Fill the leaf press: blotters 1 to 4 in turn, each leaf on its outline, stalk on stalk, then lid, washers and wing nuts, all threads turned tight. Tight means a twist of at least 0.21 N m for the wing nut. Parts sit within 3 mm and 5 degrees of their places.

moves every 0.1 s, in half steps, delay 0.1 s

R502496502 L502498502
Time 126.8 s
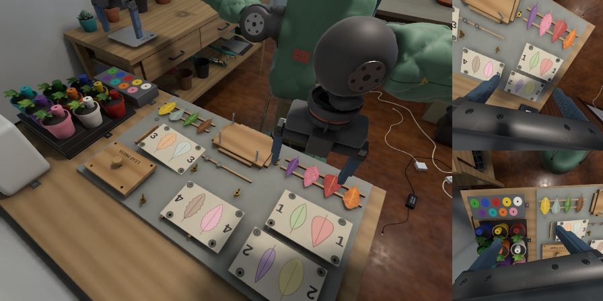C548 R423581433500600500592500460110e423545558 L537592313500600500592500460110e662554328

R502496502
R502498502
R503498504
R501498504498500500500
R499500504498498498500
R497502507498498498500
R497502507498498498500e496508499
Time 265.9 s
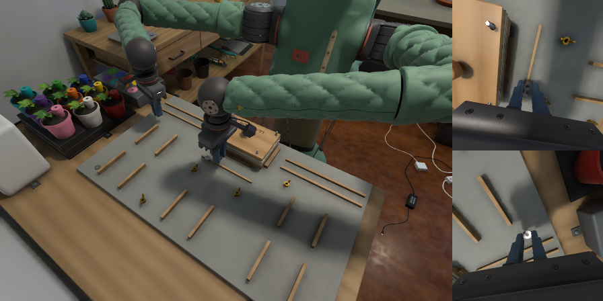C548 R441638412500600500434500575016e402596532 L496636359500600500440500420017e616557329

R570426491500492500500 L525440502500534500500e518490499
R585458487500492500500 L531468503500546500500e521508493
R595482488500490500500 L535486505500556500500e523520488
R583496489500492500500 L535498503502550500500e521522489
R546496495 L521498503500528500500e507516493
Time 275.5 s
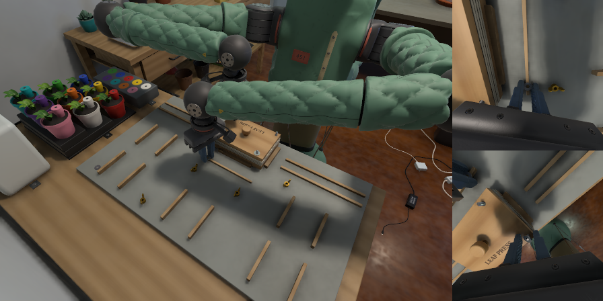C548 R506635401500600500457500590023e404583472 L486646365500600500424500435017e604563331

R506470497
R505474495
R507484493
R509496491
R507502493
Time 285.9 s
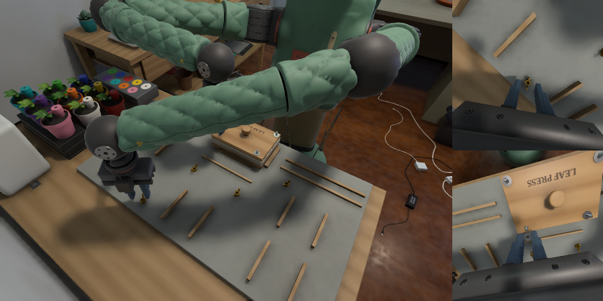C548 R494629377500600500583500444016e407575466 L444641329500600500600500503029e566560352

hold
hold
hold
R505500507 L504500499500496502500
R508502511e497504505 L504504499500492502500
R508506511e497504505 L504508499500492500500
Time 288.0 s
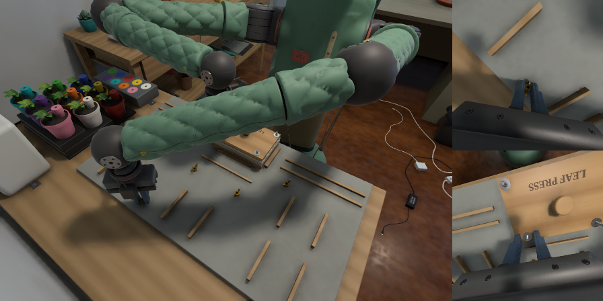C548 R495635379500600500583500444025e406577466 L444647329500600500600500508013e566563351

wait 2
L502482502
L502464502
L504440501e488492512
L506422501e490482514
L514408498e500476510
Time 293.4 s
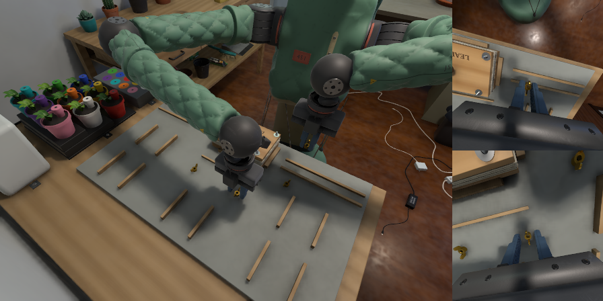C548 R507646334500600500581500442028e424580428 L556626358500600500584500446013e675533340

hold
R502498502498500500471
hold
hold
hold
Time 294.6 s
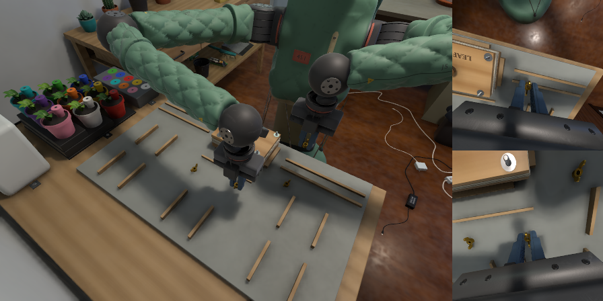C548 R507637337500600500588500452013e423577430 L554626359500600500584500446013e673533340

R488432554502438500500 L479498523
R487462563502424502500e477500538 L474498526
R484484571500412502500e472510545 L470498531
R485498575500408500500e469522549 L469498533
R484498579502404500500e469526551 L469496533
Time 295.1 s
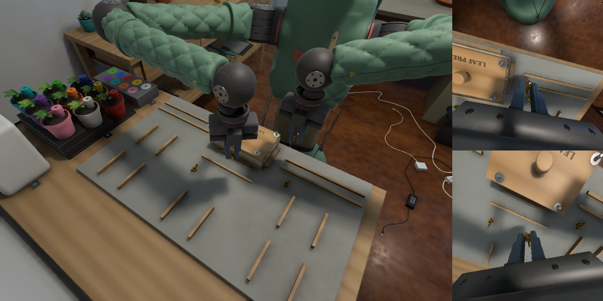C548 R503626352500600499599501515013e417573441 L548626366500600500584500446013e666531340

R485498577502406500500e473522551 L470496531
R485498577502406502500e472524553 L472498531
R488500567500416502500e477522546 L476502528
R491504558500428500500e484518539 L479504523
R493508548502440500500 L483508521
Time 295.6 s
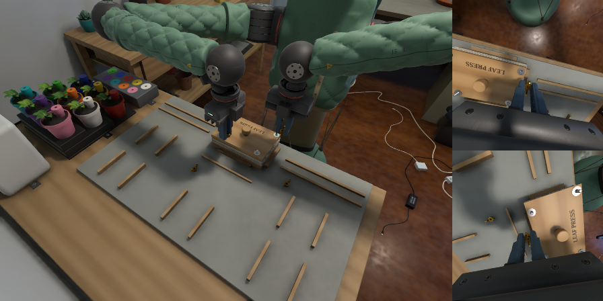C548 R499626370500600499558501581013e410578456 L540626373500600500584500446013e655528340

R494510537502452500500 L486510516
R498506525500468500500 L492506511
R500502516500482500500 L497504507
R501498508500492502500 L501500504
R503498504
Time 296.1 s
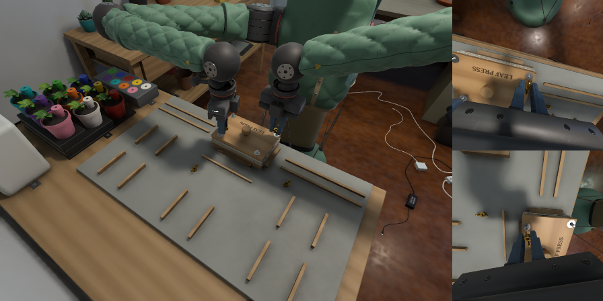C548 R498629378500600500529500596013e407581463 L537629376500600500584500446013e649528340

R504498501500500500500
hold
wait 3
L504498499
R504496499
hold
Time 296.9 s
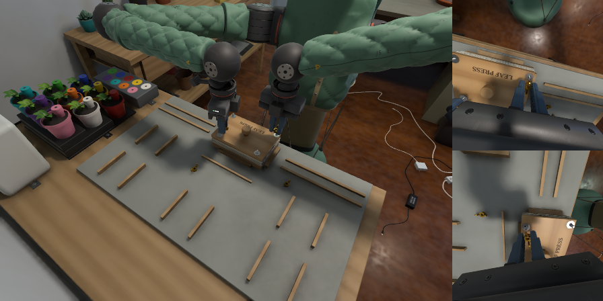C548 R498629378500600500529500596013e407581463 L537629376500600500584500446013e649528339

hold
hold
hold
L504496501
hold
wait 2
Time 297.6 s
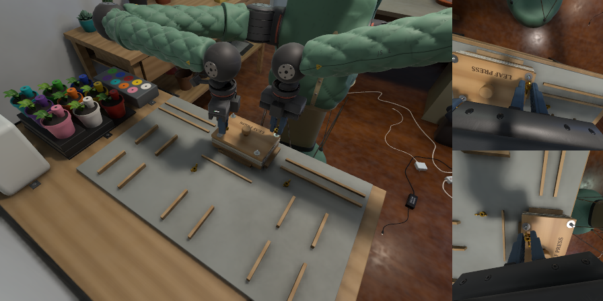C548 R498629378500600500529500596013e407581463 L538629376500600500584500446013e650528339

R496500503 L505500505
R490502503 L510504511
R486504504 L510506513
R488506504 L508506511e493504497
R494508503 L505508505e491504497
R500508502 L502508502
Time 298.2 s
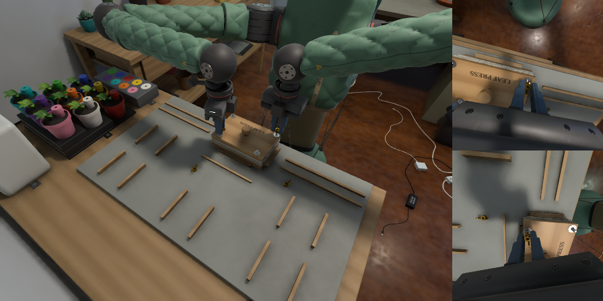C548 R495630378500600500529500596013e406583466 L539630378500600500584500446013e649528340

R502508502 L504508499
R502510502 L504510501
R502512502 L504508501
R502506500 L502506502
hold
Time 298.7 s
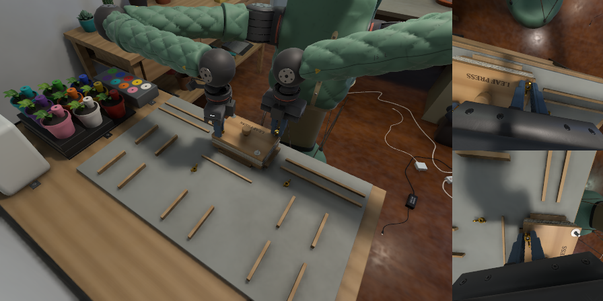C548 R495633379500600500529500596013e405584466 L539633378500600500584500446013e649529339

hold
R502500502500526500500 L502500500500528500500
R502500502500558500500e502496498 L502500502500558500500
R502500502500586500500 L502500502500586500500e502546473
R502500502500604502500 L502500502500604500500
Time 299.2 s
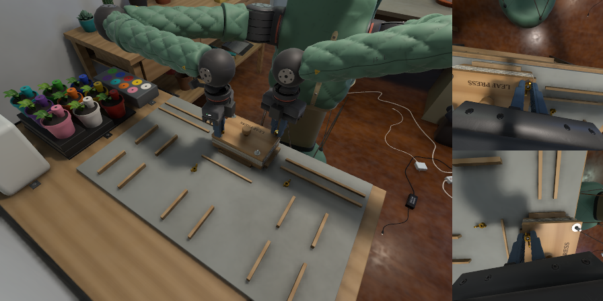C548 R495633379500600500546500589013e405584466 L539633378500600500572500431013e649532337

R502500502500616502500 L502500502500616500500e502554471
R502500500500616500500 L502500502500614500500
R502500500498618500500e502492498 L502500502500616500500e500552476
R502500500498616500500 L502500502500616500500
R502500500500618500500e503490495 L502500502500618500500e501548480
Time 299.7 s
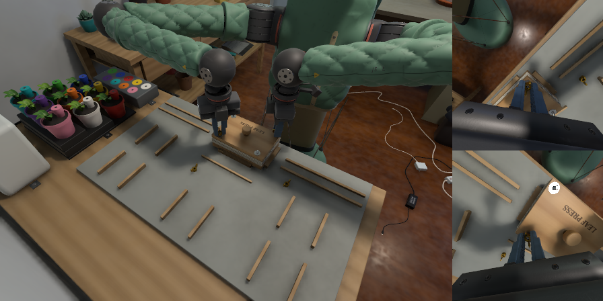C548 R495633379500600500599500512013e406581467 L539633378500600500484500401013e651543332

R502500500500612500500 L502500502500610500500
R502500500500594502500 L502500502500592500500
R500500500500564502523 L502500502500564500523e498528488
R500500500498514500500 L502500502500514500500
R500498500498468500500e500504498 L502500502500466500500
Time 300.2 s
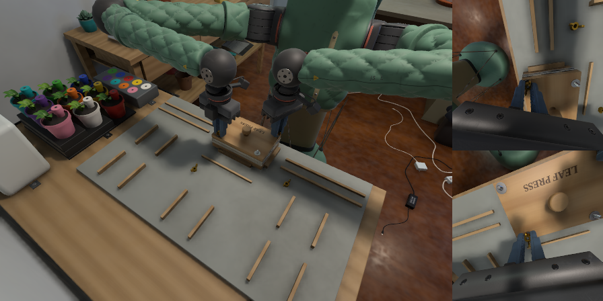C548 R495633379500600501574500433013e406578467 L539633378500600500415500448013e651552328

R500498500500424500500 L502496500500424500500e497480509
R502494500500398502500 L504494499500398500500
R504492501500384502500e500514490 L504492501500386500500e496464515
R504490501500382500500e501512492 L502492502500382500500e493460517
R502490502500382500500e501512494 L502490502500382500500e493458519
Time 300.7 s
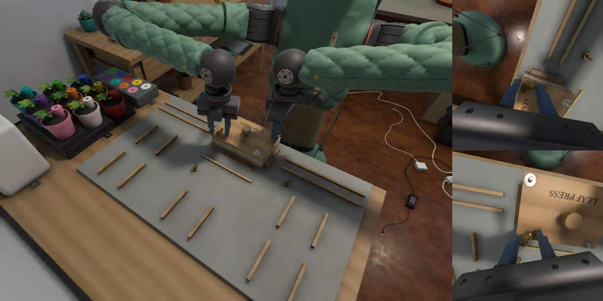C548 R495633379500600500600500491036e406580467 L539633378500600500463500407036e651545331

R500490502500384500500e499514494 L502490502500384500500e493460519
R502490500500382500500e501512492 L502490502500382500500e493458521
R504490499500382500500e501512492 L502490500500382500500e491456524
R504492501500386502500e501514492 L502494500500386500500e489458524
R502494502500386502500e499518492 L502494502500386500500
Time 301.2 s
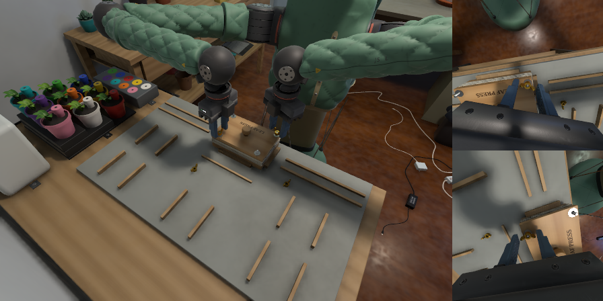C548 R495631379500600500549500587036e406582466 L539631378500600500570500428036e649529339

R502498502500382500500 L502496502500382500500
R502498500500386500464e499516494 L502498502500386500464e482454531
R502498500500406500500 L502500502500406500500
R502496502500436500500 L502496502498436500500
R502498502500486500500 L502496500498486502500
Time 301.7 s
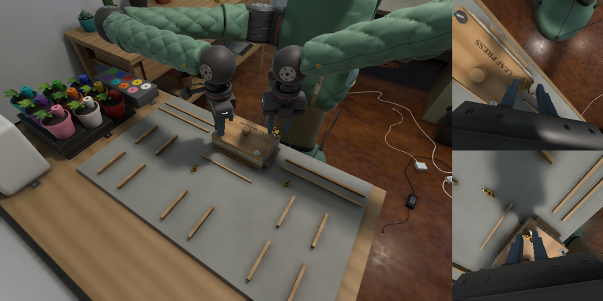C548 R495631379500600500464500593008e406585465 L539631378500600500600500508028e647519346

R502498502500534500500 L504498501500536500500
R504498499500576500500e502492498 L504498501500578500500e505548465
R502498500500604500500 L502498502500602500500
R502498502498616500500 L502498502500614500500e508564458
R502498502500618500500e502490500 L502498502500618500500
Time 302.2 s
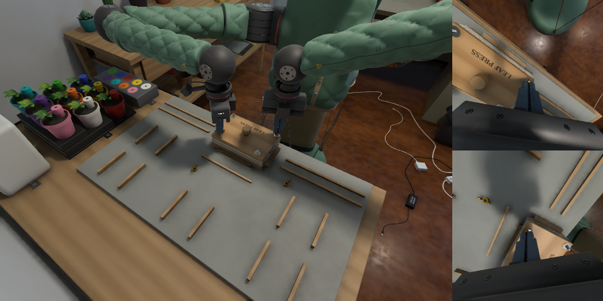C548 R495631379500600500498500600002e406584466 L539631378500600500597500474002e648524342

R502498502500616500500 L502498502500618500500e505560465
R502498502500616500500 L502498502500616500500
R502498500500618500500 L502498502500618500500e499558470
R502498500500614500500 L502498502500614500500
R502498502500616502500e501490496 L502498502500616500500e498552476
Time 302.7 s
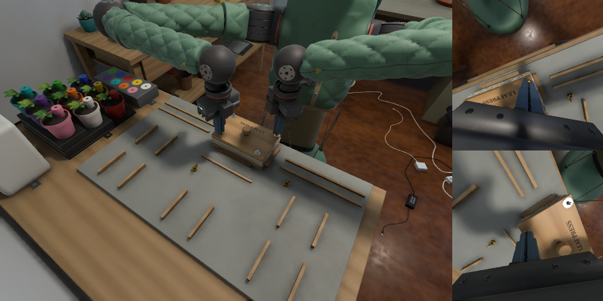C548 R495631379500600500586500551002e406581466 L539631378500600500525500403002e651538334

R502498502500618502500 L502498502500618500500
R502498502500618500500 L502498502500618500500e499550478
R502498502500614500500 L502498502500614500500
R500498502500594500500e502490498 L502498502500594500500e498536486
R502498502500564502534 L502498502500564500534
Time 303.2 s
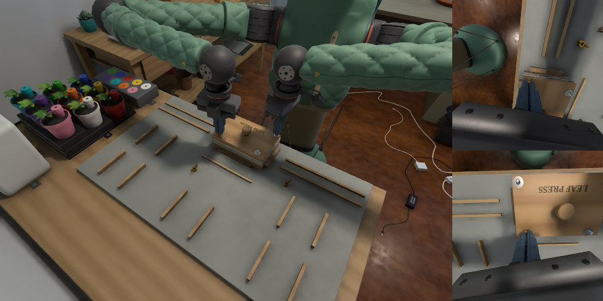C548 R495631379500600500588500453002e406578467 L539631378500600500430500429002e652549329

R502498502500516502500 L502498502500514500500
R502498502500466500500 L502498502500466500500
R502496500500422500500 L502498502500424500500e495482507
R502496500500398500500 L502496502500398500500
R502496502500386502500e501514492 L502496500500384500500e494462515
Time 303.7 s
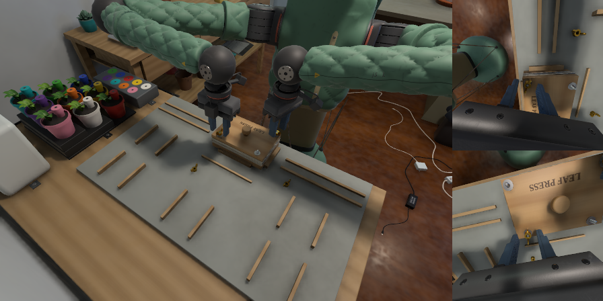C548 R495631379500600500588500452036e406578467 L539631378500600500429500429036e652549329

R502498502500386502500 L502498500500384500500
R502496502500382500500e501514494 L502496502500382500500e494460517
R502498502500382500500 L502496502500384500500
R502498502500384500500e499514494 L502498502500384500500e489458522
R504498499500384500500 L502498502500384500500
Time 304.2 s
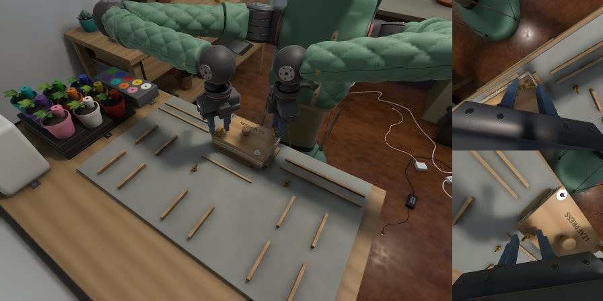C548 R495631379500600500586500552036e406581467 L539631378500600500525500403036e651538334

R504496499500382500500 L502496500500384500500e487456524
R502496502500382502500 L504496499500384500500
R502496502500384502500e501514494 L502496502500382500500e484452529
R502498502500386500464 L502498502500386500464
R502496500500406500500 L502496502500406500500e482460529
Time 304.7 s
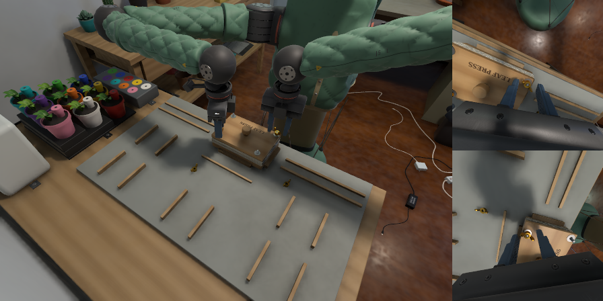C548 R495631379500600500500500600036e406584466 L539631378500600500596500472036e648525342

R502498500500436500500 L502498502500436500500
R502496500500484500500e501500496 L504498499498484500500
R502498502500534500500 L502498500500534502500
R502498502500578500500 L502498502500576500500
R504498501500602500500e502494500 L502498502500604500500e506558461
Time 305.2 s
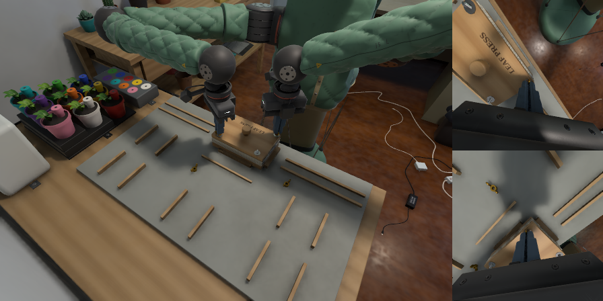C548 R495631379500600500464500593002e405585465 L539631378500600500600500508002e647519345

R502498502500614500500 L502498502500616500500
R502498502498616500500 L502498502500618500500e506562463
R502498500498618500500 L502498502500616500500
R502498500500618500500e502488498 L502498502500616502500e503558469
R502498500500616500500 L502498502500614502500
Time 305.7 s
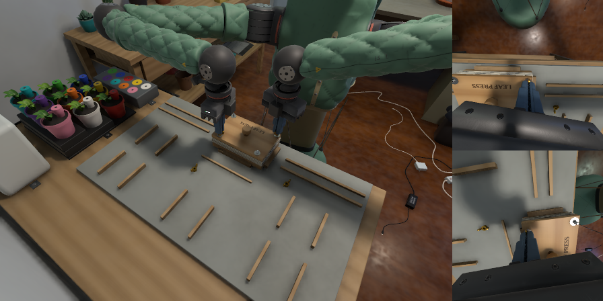C548 R495631379500600500558500581002e406583466 L539631378500600500562500421002e650533337

R502496502500618500500 L502498502500618500500e502554471
R502496502500618500500 L502498502500618500500
R502498502500616502500e504490497 L502498502500618500500e500550476
R502496502500616502500 L502498502500618500500
R502496502500614500500e504488497 L502498502500614500500e501546480
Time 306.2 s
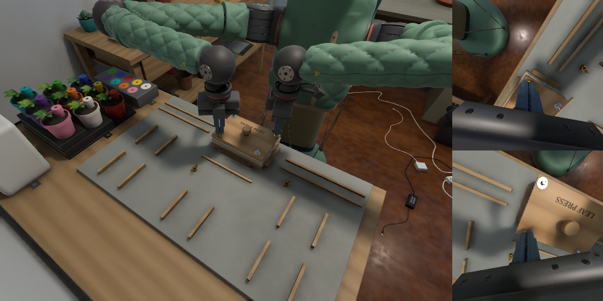C548 R495631379500600500600500492002e406579467 L539631378500600500464500407002e651545331

R500496500500594500500 L502498502500592500500
R500496500500570500500 L502496502500568502500
R502496500500538502500 L502496502500538500500
hold
hold
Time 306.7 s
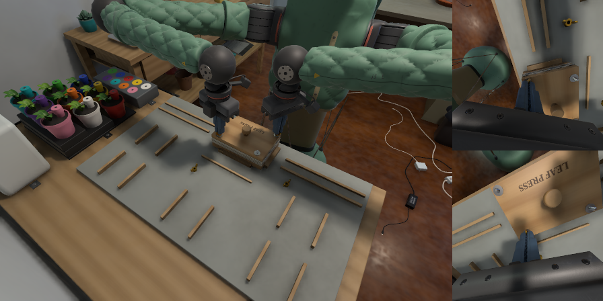C548 R495631379500600500569500428002e406577467 L539631378500600500411500454002e652553327

hold
R502496502500476500534 L504496501500476502534e501492504
R502496502500450500500 L504496501500450502500
R502496502500420500500e497512496 L502498502500420500500
R502496500500398500500 L502500502500398500500
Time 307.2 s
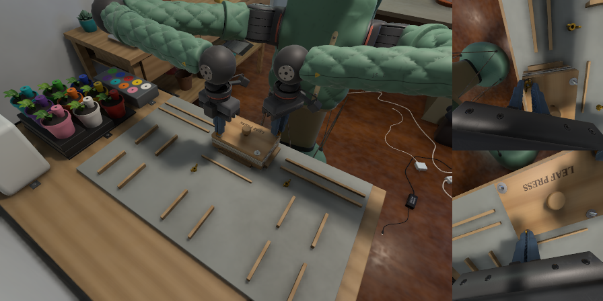C548 R495631379500600500580500440002e406578467 L539631378500600500420500440028e652551328

R502498500500386500500e499514492 L502496500500386500500e492466515
R502500502500384500500 L502498500500384500500
R502496502500384500500 L502496502500384500500e491460518
R502496502500384502500 L503498504500386500500
R502498502500382502500e501514492 L502496502500382500500e491458522
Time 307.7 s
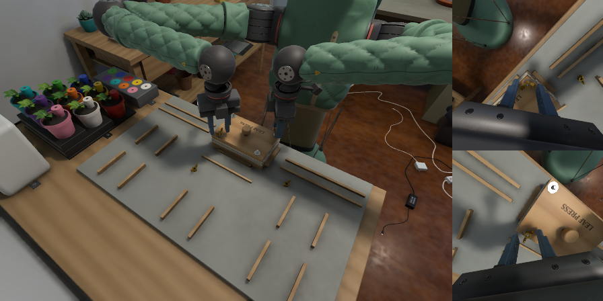C548 R495631379500600500595500532036e406581467 L539631378500600500504500400036e651541333

R504498501500382500500 L502498500500382500500
R502496502500382500500e499514494 L502496500500382500500e489456524
R502496502500384500500 L502496502500384500500
R502498502500384500500e501514494 L502496502500382502500e484452529
R502498500500386500464 L502498502500386502464
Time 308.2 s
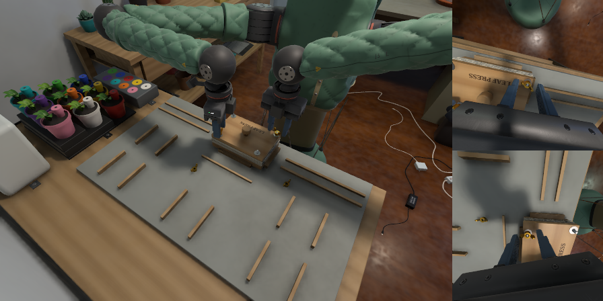C548 R495631379500600500520500598036e406584466 L539631378500600500588500453036e649528339

R502496500500404500500 L502496502500406500500e484460529
R504498501500436500500 L502498502500438500500
R502498502498486500500e503502495 L502498500500484500500
R502496500498536502500 L502496500500534500500
R502496500500578502500 L504496499500578500500e505546467
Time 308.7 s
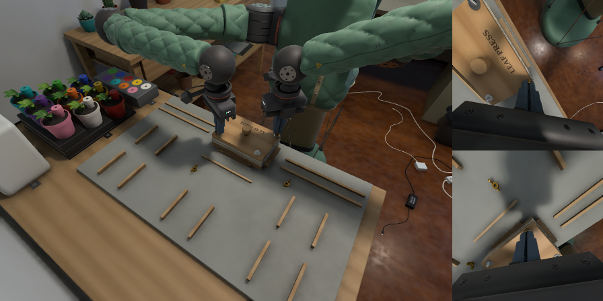C548 R495631379500600500456500590002e405586465 L539631378500600500598500518002e647519346

R502496500500602500500 L502496502500604502500
R502496502500614500500e502492500 L502498502500614502500e508562460
R502496502500618500500 L502498502500618500500
R502496502500618500500e502488498 L502498502500618500500e503560465
R502496502500616500500 L500496502500616500500
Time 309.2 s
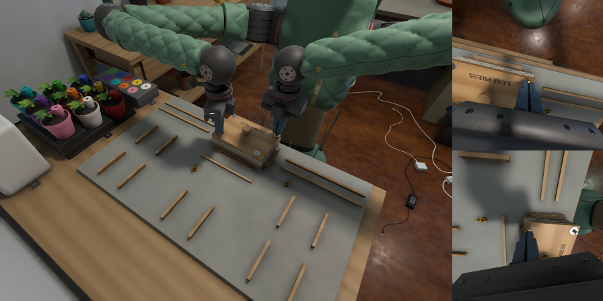C548 R495631379500600500540500592002e406583466 L539631378500600500577500436002e650531338

R502496502498616500500 L500496502500616500500e500554472
R502496502498616500500 L502496502500616500500
R504496501500614500500e503490495 L502496502500614500500e502552475
R504496499500618500500 L502498502500618500500e500554476
R504496499500616500500 L502496502500616500500e499548480
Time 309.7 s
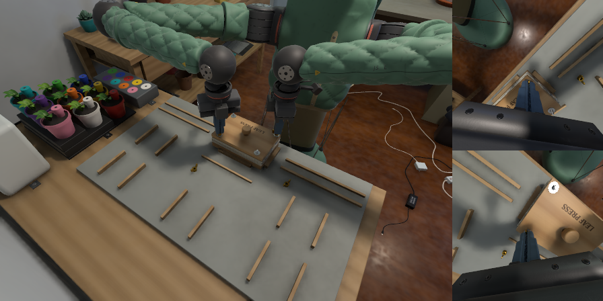C548 R495631379500600500599500512002e406580466 L539631378500600500484500401002e651544331

R502496502498614500500 L502496502500612500500
R502496502498592500500 L500498502500592500500e498538484
R502496502500566500534 L502496502500566500534
R502496500500514500500 L502496502500514500500
R502496500500466500500e501504494 L502496502500466500500
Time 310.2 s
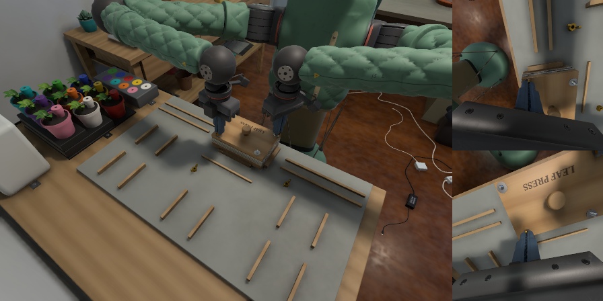C548 R495631379500600500574500432002e406577467 L539631378500600500414500448002e652552328

R502496502500424500500 L502498502500424502500e497480509
R502498502500398500500 L502498502500398500500
R502498502500386500500e499518492 L502498502500386500500e494466513
R502498502500384500500 L502498500500384500500
R502496502500384500500e501514492 L502496502500384502500e494462517
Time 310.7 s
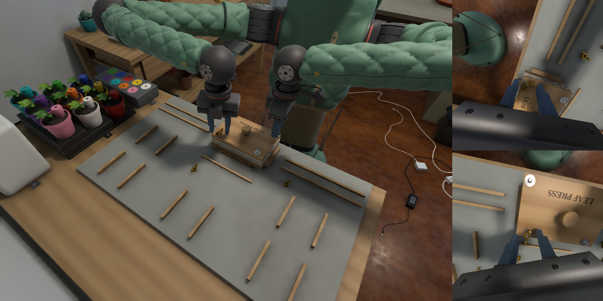C548 R495631379500600500600500502036e406580467 L539631378500600500474500404036e651544331

R504498501500384500500 L502498502500384500500
R504496499500382500500 L502496502500382500500e489458522
R502498500500384500500e501514492 L502498502500384500500
R502496502500384502500 L502496500500384500500
R502496502500384502500 L502496500500384500500e487458524
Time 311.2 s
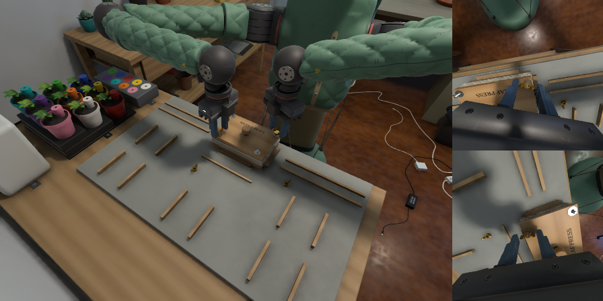C548 R495631378500600500558500581036e406582466 L539631378500600500562500422036e650534336

R502498502500384500500 L502498502500384502500
R502498500500386500464e499514496 L502496502500386502464e486454530
R502496502500406500500 L502496502500406500500
R504496501500434500500 L504496501500436500500
R502498502500486500500 L504498501500486500500
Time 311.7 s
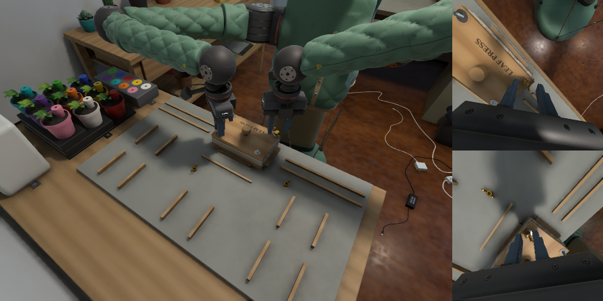C548 R495631379500600500464500593011e406585465 L539631378500600500600500508033e647521344

R502498500500536500500 L502498500500534500500e499524482
R502498500500578500500 L502498500500578500500
R502498500498604500500e502490500 L502498500500604500500e506556463
R502498500500616500500 L502498502500616500500
R500498502500620500500 L502498502500618500500e504560463
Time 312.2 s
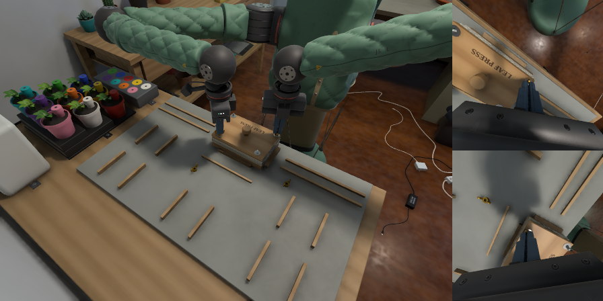C548 R495631379500600500497500600002e406584466 L539631378500600500597500474002e649526341

R500498502500618500500 L502498502500616500500
R500498502500616500500e502490498 L502498502500616500500e503556469
R502498502500618500500 L504498501500618500500
R502498502500618500500e502490498 L504498501500616500500e502554475
R502498502500616500500 L502498502500614500500
